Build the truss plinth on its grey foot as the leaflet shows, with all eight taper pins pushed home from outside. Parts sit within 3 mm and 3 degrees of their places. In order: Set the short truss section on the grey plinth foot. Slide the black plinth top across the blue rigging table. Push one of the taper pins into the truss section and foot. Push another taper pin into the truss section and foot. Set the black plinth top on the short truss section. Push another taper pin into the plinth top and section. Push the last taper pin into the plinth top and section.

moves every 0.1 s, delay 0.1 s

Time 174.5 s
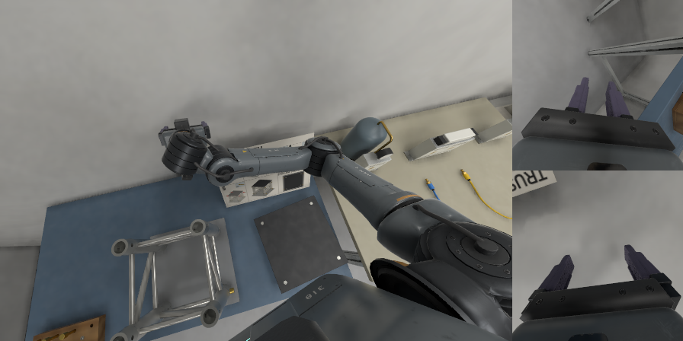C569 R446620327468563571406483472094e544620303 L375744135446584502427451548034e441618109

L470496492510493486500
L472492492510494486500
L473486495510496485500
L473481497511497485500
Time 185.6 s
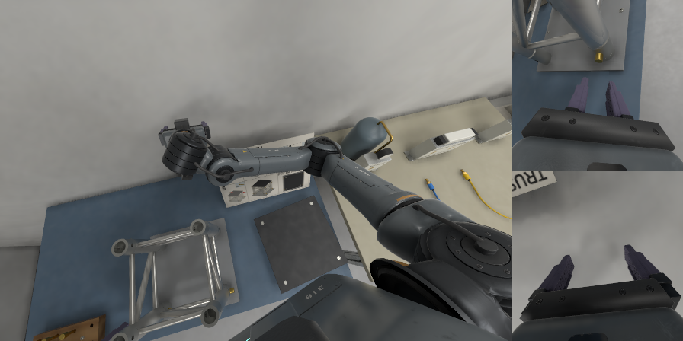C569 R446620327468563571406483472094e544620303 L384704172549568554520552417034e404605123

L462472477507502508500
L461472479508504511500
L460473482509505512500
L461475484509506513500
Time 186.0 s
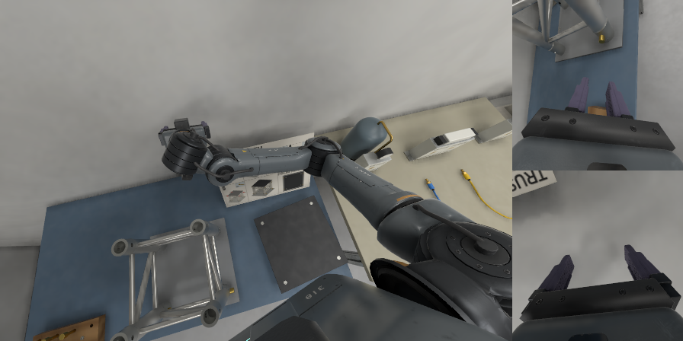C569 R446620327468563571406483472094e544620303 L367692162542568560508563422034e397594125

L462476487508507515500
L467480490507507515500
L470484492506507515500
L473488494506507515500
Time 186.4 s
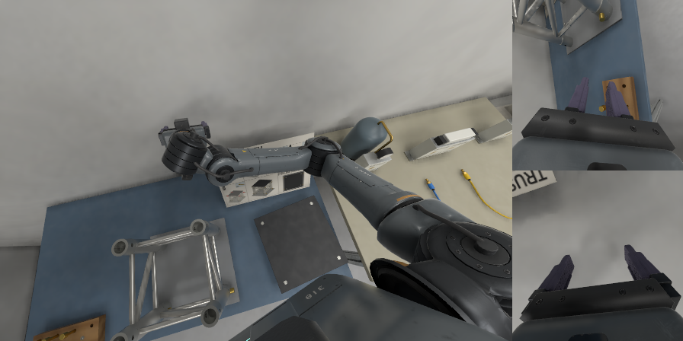C569 R446620327468563571406483472094e544620303 L351682157533569564485571431034e392587130

L476491497505507515500
L481494498504507516500
L483496499503506517500
L486500498502506517500
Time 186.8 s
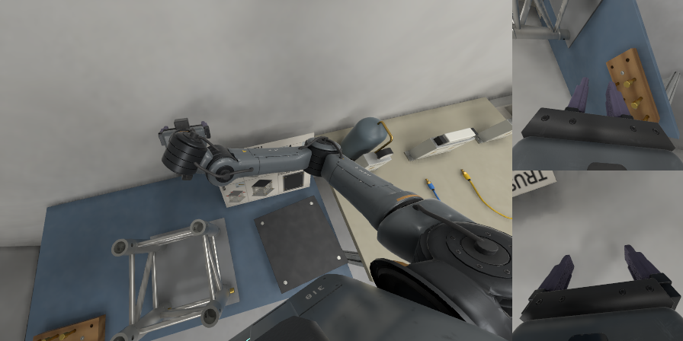C569 R446620327468563571406483472094e544620303 L341678155523572566460569439034e390585131

L489502500502506517500
L492504501501505517500
L494505501501504517500e518517482
L495507501501504517500e521520483
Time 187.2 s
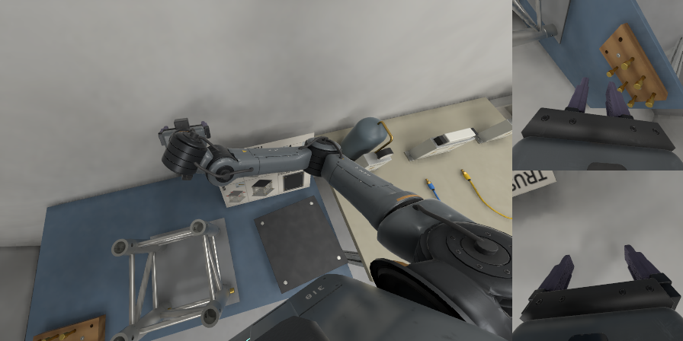C569 R446620327468563571406483472094e544620303 L336679155509574566438557445034e395589125

L496508501500504517500e525520482
L496509501500503518500
L497510501500502518500
L499510501501501518500
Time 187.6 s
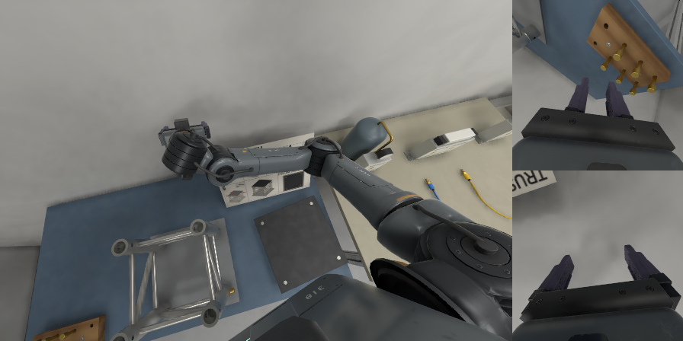C569 R446620327468563571406483472094e544620303 L334683156492574567422538449034e406598117

L499510501501501518500
L499511501501501518500
L499511501501500518500
L500515501501499517500
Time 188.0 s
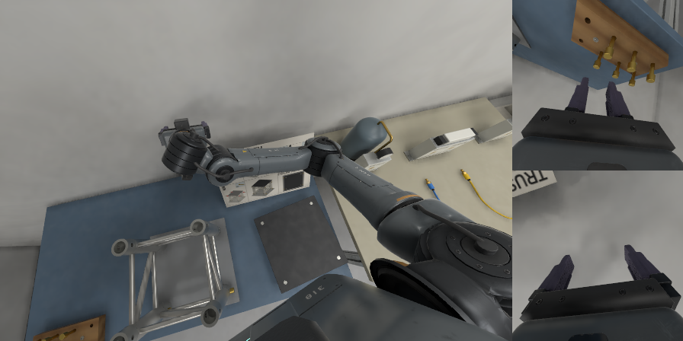C569 R446620327468563571406483472094e544620303 L333688156474569568414515451034e419606111

L500520501501499515500
L500525501501500510500
L500527500
L499521500
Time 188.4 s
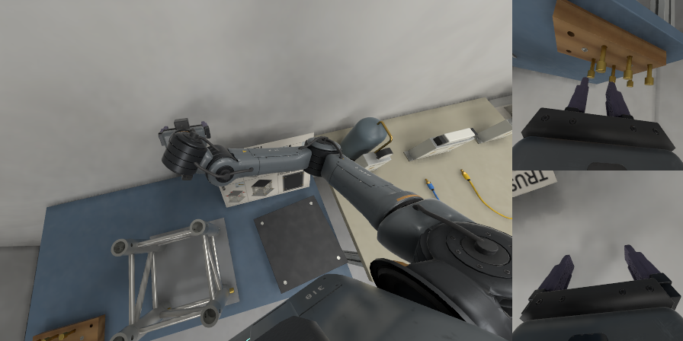C569 R446620327468563571406484472094e544620303 L334697157461562569413500451034e427614112

L499513500
L500507500
L501504500
hold
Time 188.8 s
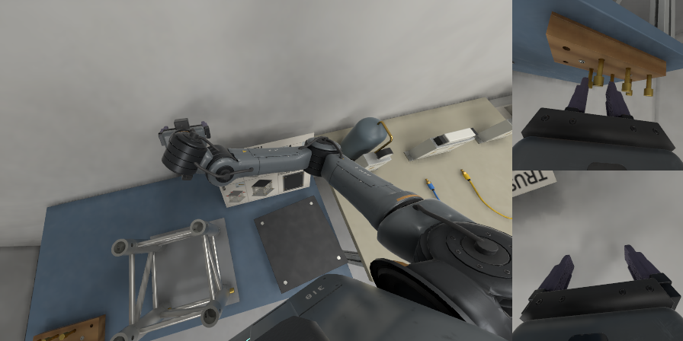C569 R446620327468563571406484472094e544620303 L333703157461561569413500451034e425617115

L500502499
hold
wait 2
L500500501500500500476
hold
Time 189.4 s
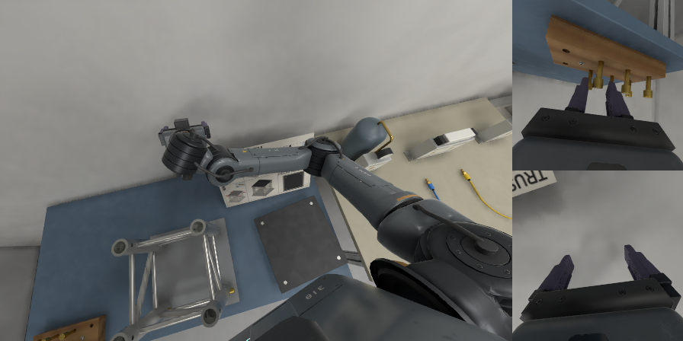C569 R446620327468563571406483472094e544620303 L333703156461562568413500451034e424617116

L500500500
hold
hold
hold
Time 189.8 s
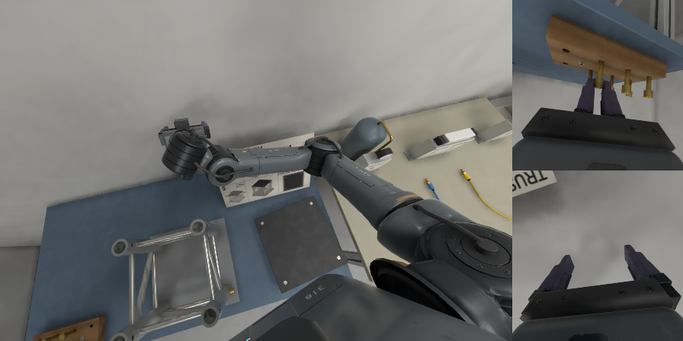C569 R446620327468563571406483472094e544620303 L333703157461562568413500451017e424617116

L500495500
L500487500
L500478500500500499500
L500470500500500498500
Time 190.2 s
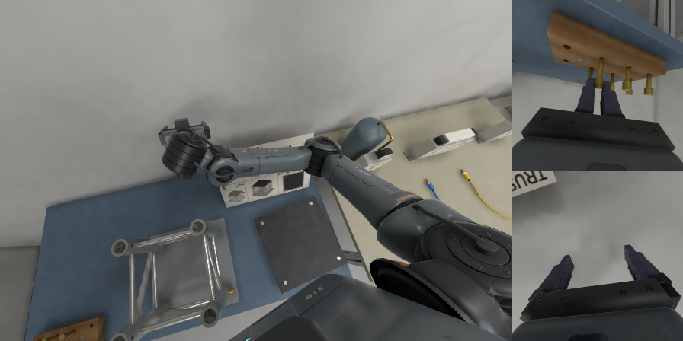C569 R446620327468563571406484472094e544620303 L333701157461562568413500451017e426616114

L501469501500501494500
L502474502500502488500
L502479504500502484500
L503483505500502482500e473482506
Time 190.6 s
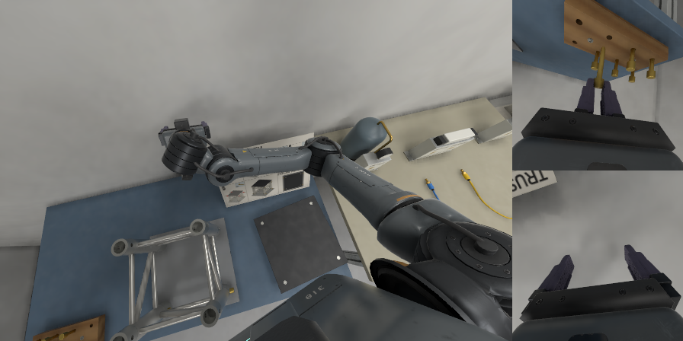C569 R446620327468563571406484472094e544620303 L334688157468566568413509451017e425609110

L503486506500501481500e471487512
L503487508500501481500e470486515
L504489510500501482500
L504491511501500482500
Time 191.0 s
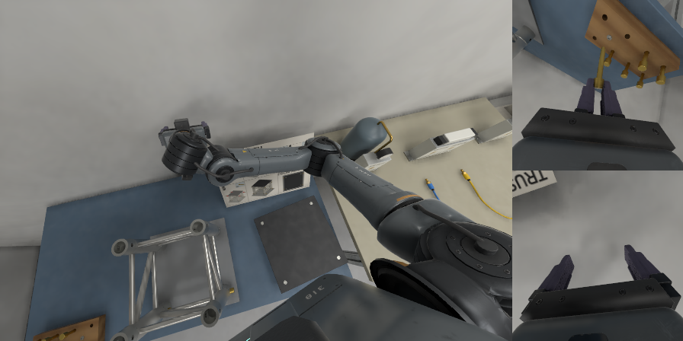C569 R446620327468563571406484472094e544620303 L336682160489572569418533453017e413602114

L504493514501499482500
L504495516500498482500
L504497518500497482500e473485522
L504499521500497482500e475484524
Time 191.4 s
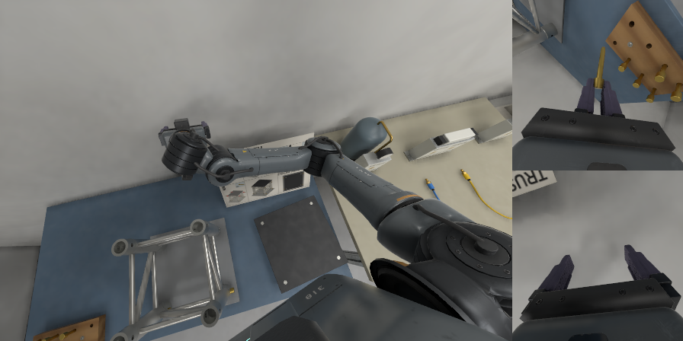C569 R446620327468563571406484472094e544620303 L338678166508572569431554452017e400597123

L504502523500496483500
L504504526499495483500
L506507528498495483500
L507509531498494484500
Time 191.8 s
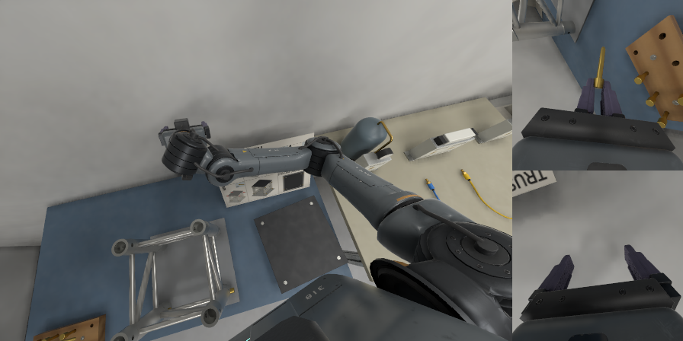C569 R446620327468563571405484472094e544620303 L339679176523567570452570448017e390592133

L508513534497493484500
L510517536496493484500
L511519539495492484500e494508517
L512522542493492485500
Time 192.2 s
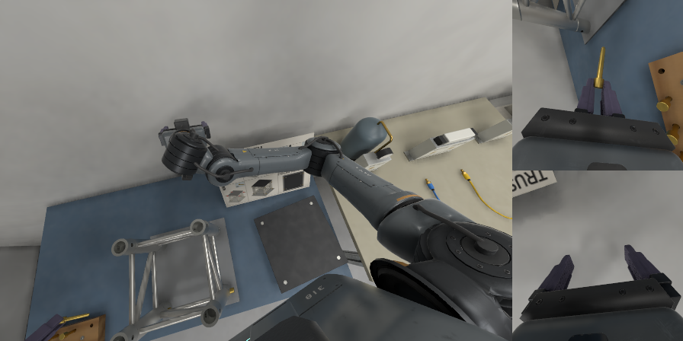C569 R446620327468563571405484472094e544620303 L343684191533563570476577441017e387593141

L514524543492493486500
L515525544491493487500
L516526542490494488500
L518528540490495488500
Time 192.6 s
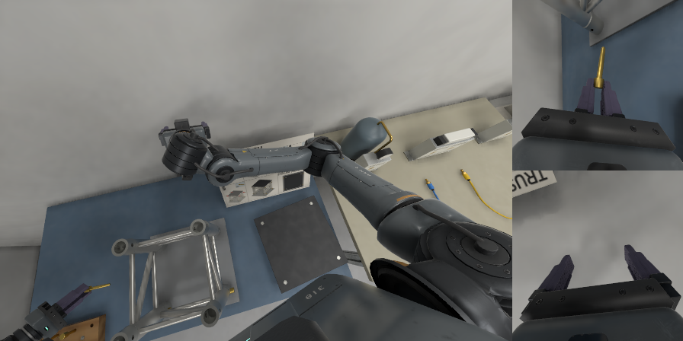C569 R446620327468563571405484472094e544620303 L349695211539564567500572431017e385601153

L520527539489496489500
L522527536488497490500
L521525530490497491500
L519520524493498494500
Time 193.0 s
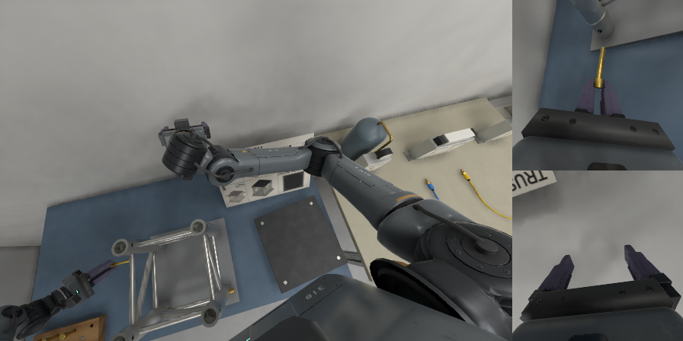C569 R446620327468563571405484472094e544620303 L358707228546567558517558420017e385610172

L516514517495499497500
L511508509
L506504504499500499500
L503502502
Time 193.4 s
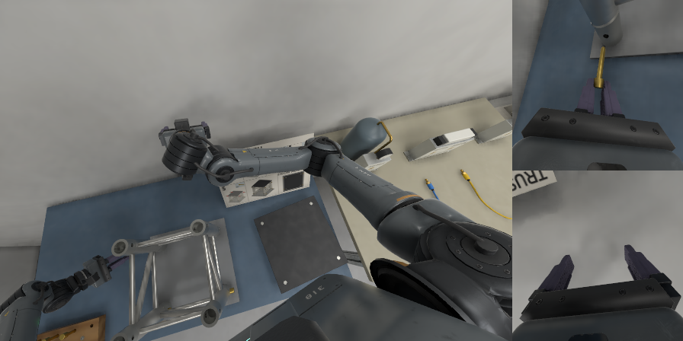C569 R446620327468563571406484472094e544620303 L365714236549569554522550416017e388615181

L502501502
L502500501
L501500500
hold
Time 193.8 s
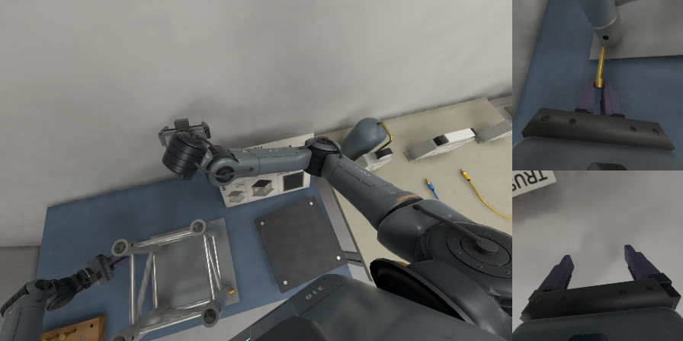C569 R446620327468563571406484472094e544620303 L366715237550568553522550416017e388615181

hold
L507500501500501500500
L512499502
L511499501
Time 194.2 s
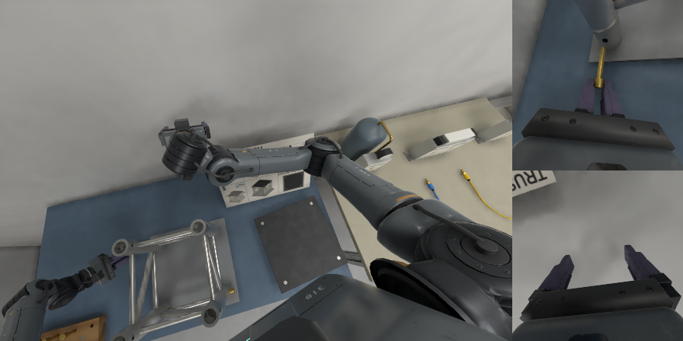C569 R446620327468563571406483472094e544620303 L369715237550568553521550416017e388616180

L509499501
L508499503
L507499502
L505500501
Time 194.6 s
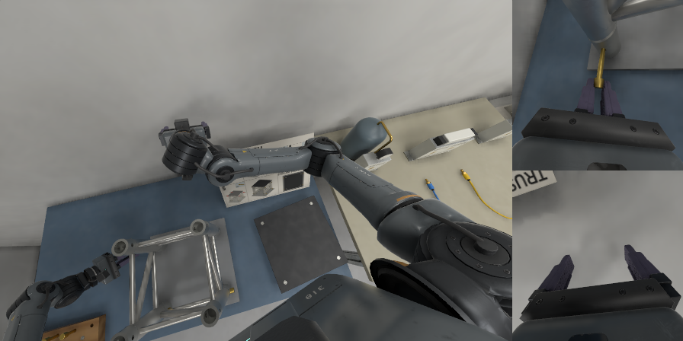C569 R446620327468563571406483472094e544620303 L373714238550569553521550416017e388616173

L503500501
hold
hold
hold
L508500502
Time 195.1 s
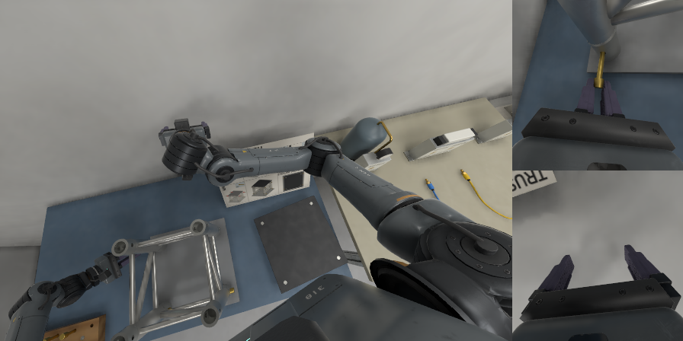C569 R446620327468563571406483472094e544620303 L374714238550568553521550416017e389616171

L516500504
L521500505
L521499505
L518499504
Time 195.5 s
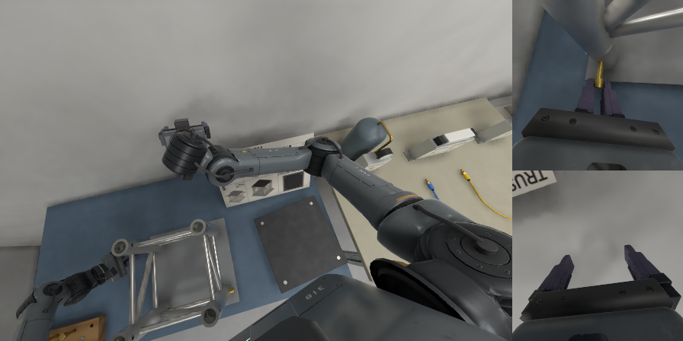C569 R446620327468563571406483472094e544620303 L380715240550569553521550416017e390617166

L514499504
L509500503
L505500501
L504500501
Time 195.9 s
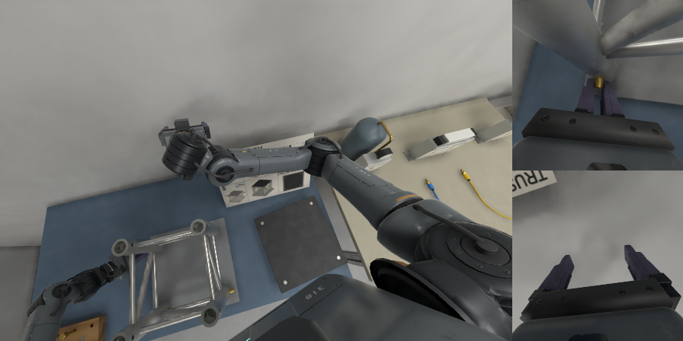C569 R446620327468563571406483472094e544620303 L386714241550569553521550416017e391618161

hold
hold
L502500501500501499517
L501501500
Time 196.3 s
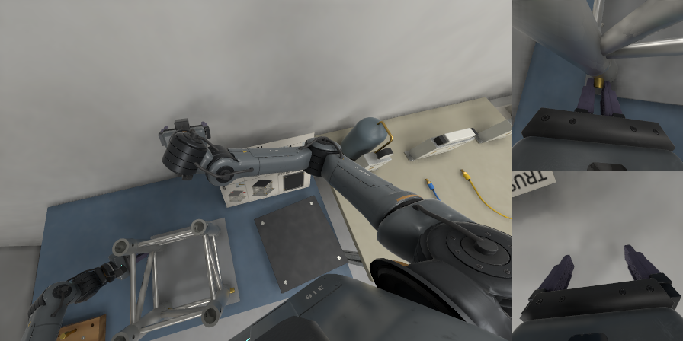C569 R446620327468563571406483472094e544620303 L386714241549569553521550416017e391618161

hold
L500500500
hold
L497499499
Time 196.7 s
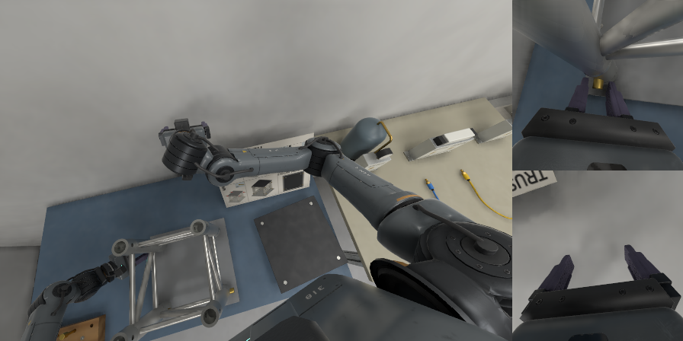C569 R446620327468563571406484472094e544620303 L386714241550568553521550416034e391618162

L492497496
L485493492
L476488485500500502500
L470486480500501505500
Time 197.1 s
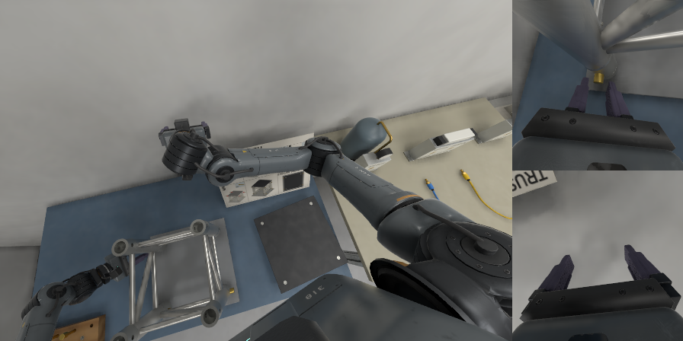C569 R446620327468563571406484472094e544620303 L382713240550568553521550416034e390617162

L473486476499503509500e491477482
L478486476498504514500
L482487475497504517500
L484487476497504517500
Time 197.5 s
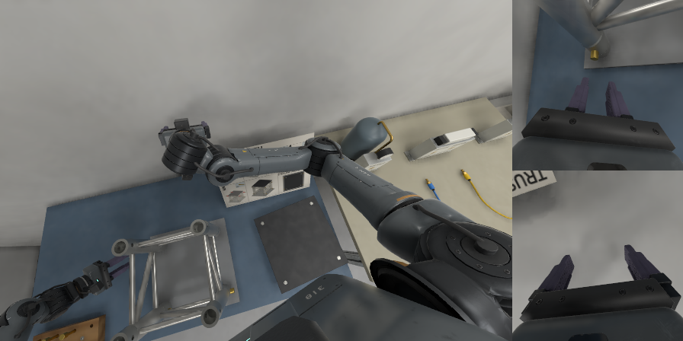C569 R446620327468563571406483472094e544620303 L371706230542576550510551414034e387607154

L485486477498504517500
L485485476499504517500
L485484474499504517500
L484483473499504517500
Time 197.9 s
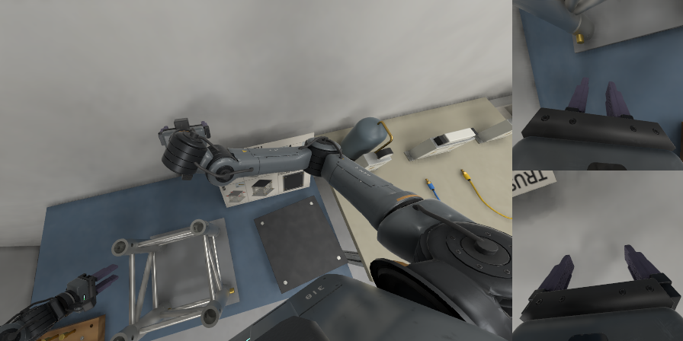C569 R446620327468563571406483472094e544620303 L364700219523586545491548413034e385590143

L483483473499504517500
L483482473499504517500
L483482473500504517500
L481483472500504517500
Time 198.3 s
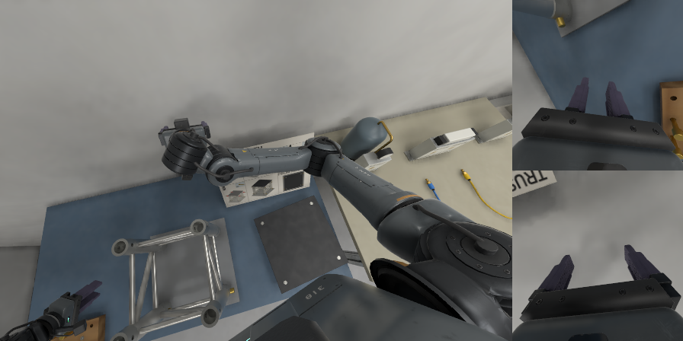C569 R446620327468563571406483472094e544620303 L356692206502591542474541413034e383568141

L480484471500505518500
L480485471501505518500
L480488472501505517500
L479491473501505517500
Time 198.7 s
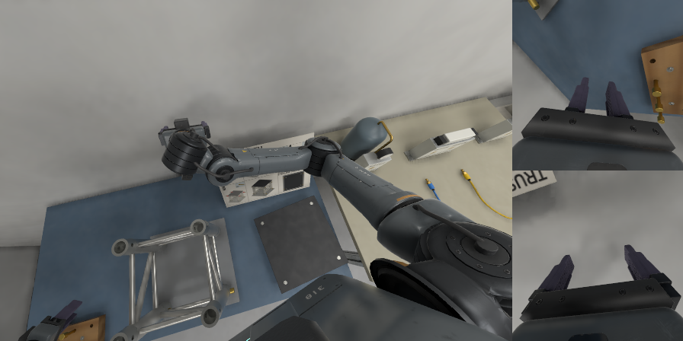C569 R446620327468563571406483472094e544620303 L348685194480588543457532415034e384554143

L479493474502505517500
L480497475502505517500
L482502477501506516500
L483505479501506517500
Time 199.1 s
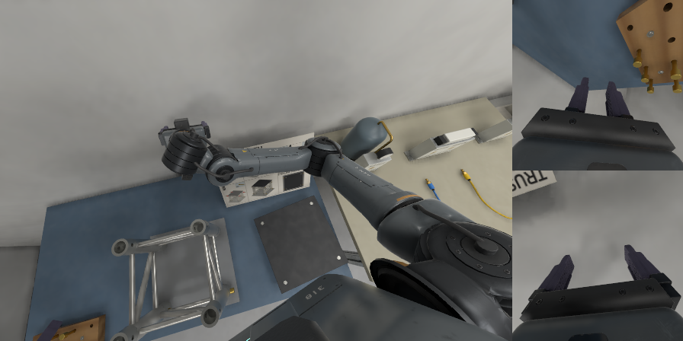C569 R446620327468563571406483472094e544620303 L338682182462579547444521420034e385554142

L484509481502506517500
L487515483502507516500
L491523487501506513500
L493529491501505510500
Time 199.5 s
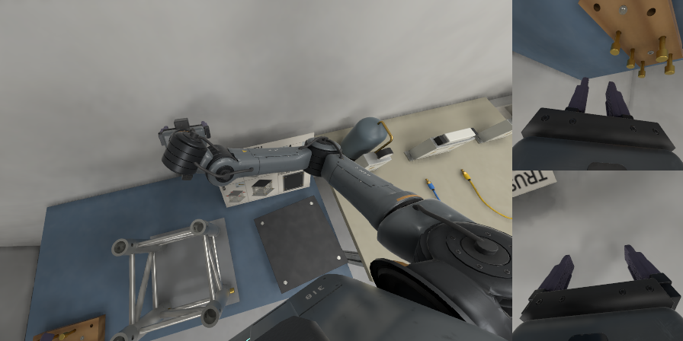C569 R446620327468563571406483472094e544620303 L331686173449567554432507427034e385566138

L496531496500503506500
L499529499
L500521501500499501500
L500512500
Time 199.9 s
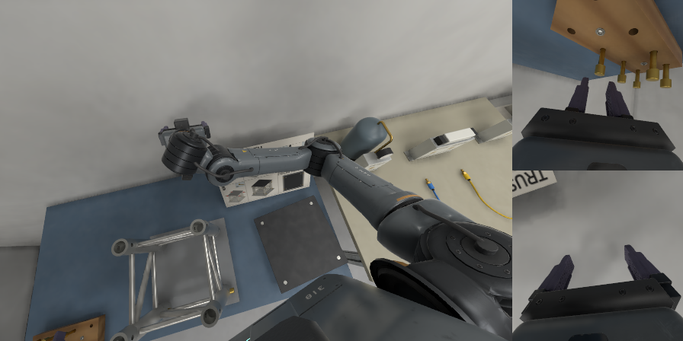C569 R446620327468563571406483472094e544620303 L329699171446562557428500431034e388584135

L500507499
L500504500
hold
L500501500
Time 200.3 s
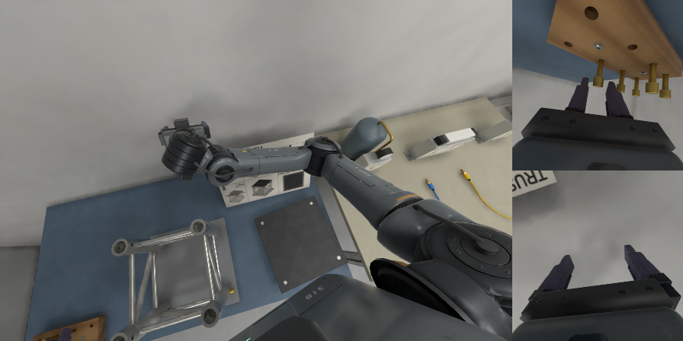C569 R446620327468563571406483472094e544620303 L329703171445561556429500430034e389588135

hold
hold
hold
L500500500500500500477
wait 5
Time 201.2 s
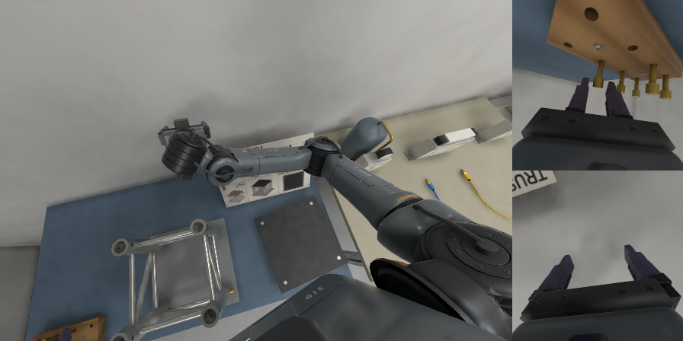C569 R446620327468563571406483472094e544620303 L329703171445561556429500430027e389589135

hold
hold
L500495500500500500493
L500486500500500500504
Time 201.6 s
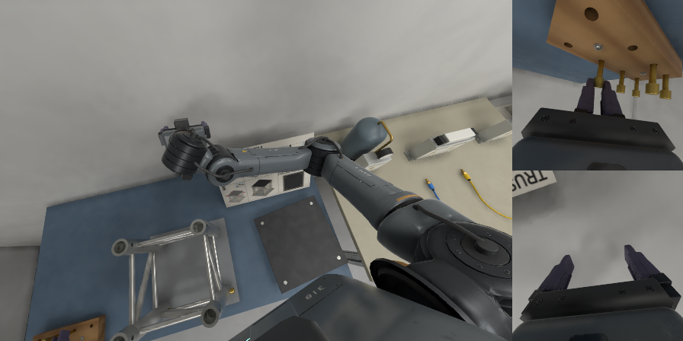C569 R446620327468563571406483472094e544620303 L329703171445562556429500430017e389589135

L499477500
L499470500
L499472500
L500479500
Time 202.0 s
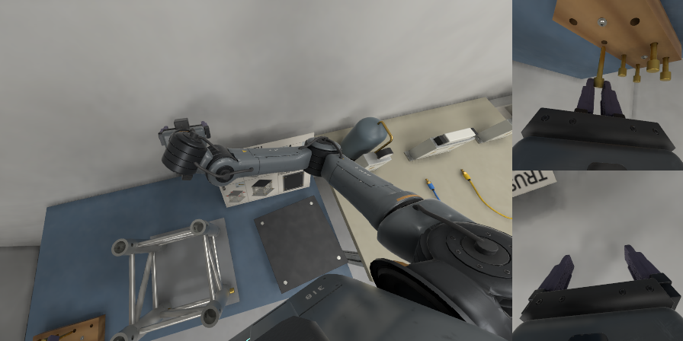C569 R446620327468563571406483472094e544620303 L329692171445562556429500430017e387579136

L500487500
hold
hold
hold
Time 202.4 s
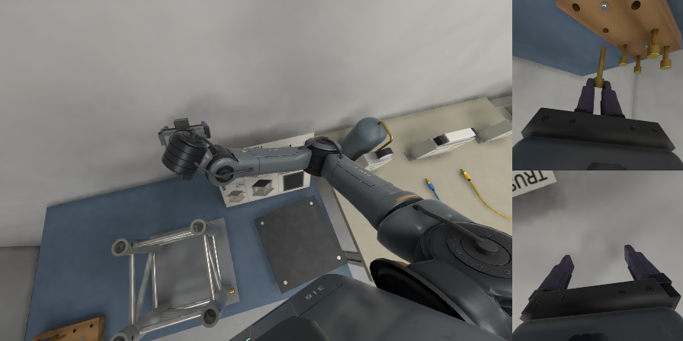C569 R446620327468563571406483472094e544620303 L329687171445562556429500430017e385572137

hold
B498499499
B491495495
B481491489
B471487483
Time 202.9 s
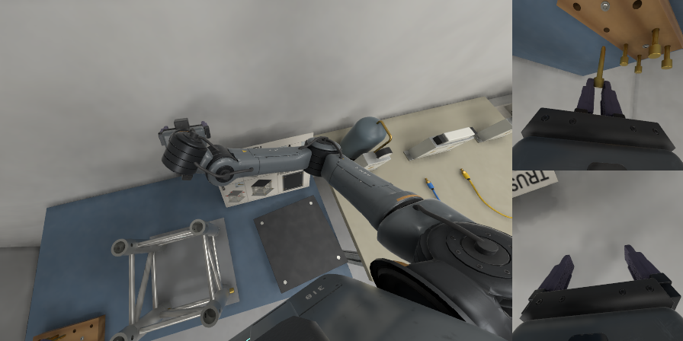C569 R446620327468563571406483472094e545620303 L329687171445561556429500430017e386573137

B462483479
B455480475
B449477471
B445475468
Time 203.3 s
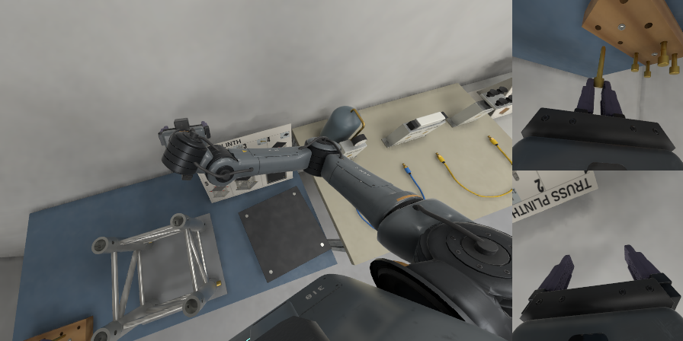C569 R446620327468563571406483472094e544620303 L329687171445561556429500430017e386573137

B442474466
B441475466
B441475466
B444476468
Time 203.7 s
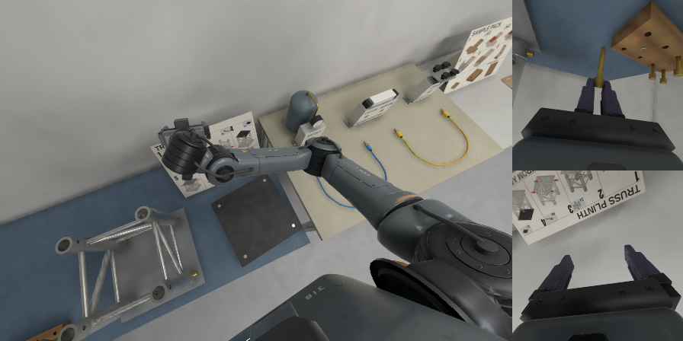C569 R446620327468563571406484472094e544620303 L329688171445562556429500430017e385573137

B448477470
L499499501 B454479473
B461482477
B469486482
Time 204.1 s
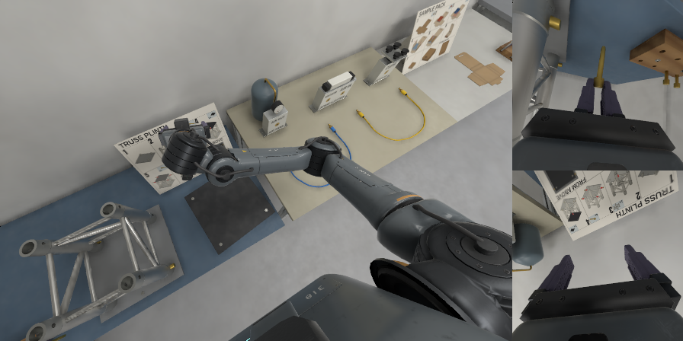C569 R446620327468563571406484472094e544620303 L329688171445562556429500430017e385573137

B478490487
B488494493
hold
hold
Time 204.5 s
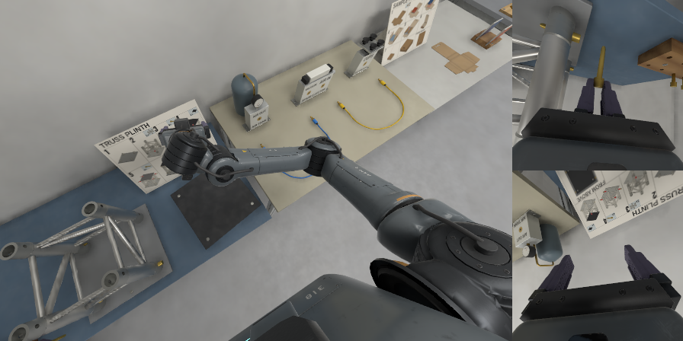C569 R446620326468563571406484472094e544620303 L330688171445562556429500430017e385572137

hold
hold
hold
hold
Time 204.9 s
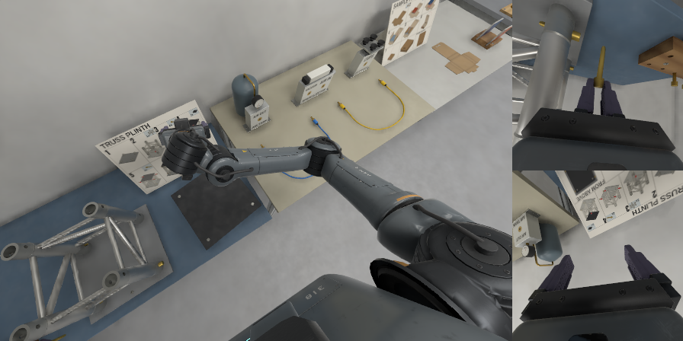C569 R446620327468563571406483472094e544620303 L329687171445562556429500430017e385573137

hold
L508500496498501501500
L517500491496503502500
L527502489493506504500
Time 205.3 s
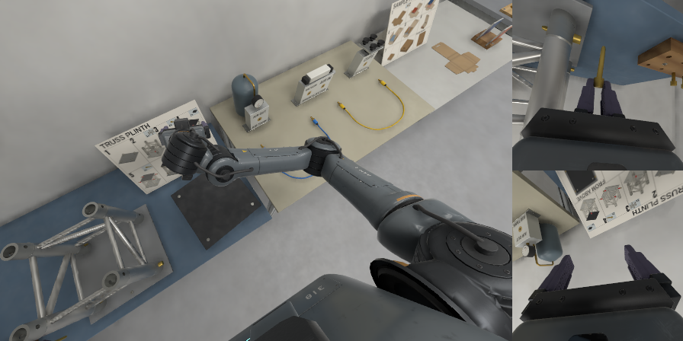C569 R446620327468563571406483472094e544620303 L332687170445562556428498431017e385572137

L535504490491509505500
L543505493489510505500
L547506495488510506500
L550506500488511505500
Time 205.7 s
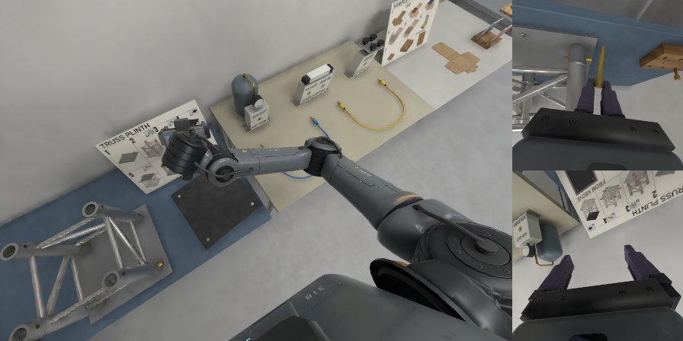C569 R446620327468563571406483472094e544620303 L349689166447566553420482443017e385570137

L552506505488511505500
L551506511488510505500
L550507515488510504500
L548507519488510504500
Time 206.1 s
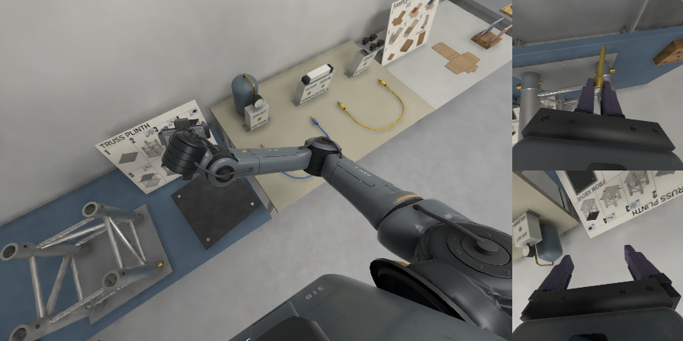C569 R446620327468563571406484472094e544620303 L371692169450572548414466461017e386570137

L546506523489510503500
L544506527489510503500
L541506531488509504500
L538507535488509503500
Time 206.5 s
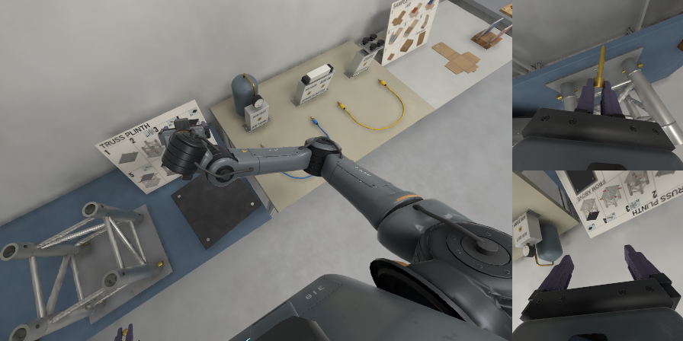C569 R446620327468563571406483472094e544620303 L392695180452577542412456481017e387577135

L535507538489509503500
L531506541489509503500
L527506543488509503500
L523507545488508503500
